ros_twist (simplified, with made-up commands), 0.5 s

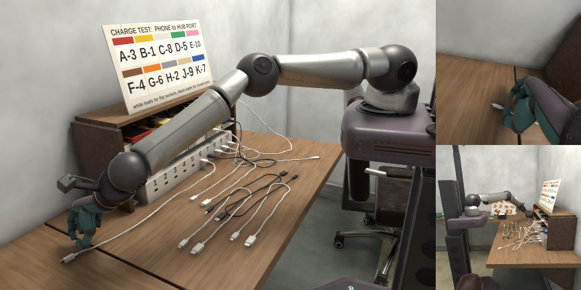R 656 529 27, 17 37 -91, 92 -40 1, 9, tips 17 30 108, 18 64 108, 7 43 72, -10 41 63, -21 39 59. Base. Camera 111 922 479, 40 -84 -37, -91 -41 -5

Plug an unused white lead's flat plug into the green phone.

twist: {linear: {x: -0.123, y: -0.191, z: 0.078}, angular: {x: 0.06, y: -0.02, z: 0.16}}
gripper: {position: 0.009}
thumb: {thumb_x: 0.002, thumb_y: 0.003, thumb_z: -0.004}
index: {index_x: 0.002, index_y: -0.001, index_z: -0.001}
middle: {middle_x: 0.000, middle_y: 0.001, middle_z: 0.003}
ring: {ring_x: 0.000, ring_y: 0.000, ring_z: 0.007}
little: {little_x: 0.000, little_y: 0.000, little_z: 0.000}
cmd_vel: {linear: {x: 0.000, y: 0.000}, angular: {z: 0.000}}
